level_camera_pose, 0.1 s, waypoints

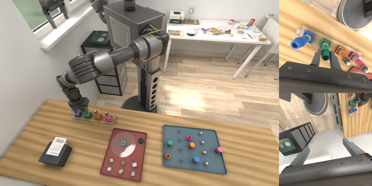R -467 294 784, -6 100 7, -23 5 -97, 110. L -397 746 455, 1 100 0, 100 -1 5, 27. Base. Camera 1646, -1 78 63, 100 2 0
R383574446494600507477505403110 L401687364501600500600499505027 B500500500

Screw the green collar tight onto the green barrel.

L401686364500600500590500457000 B501500500
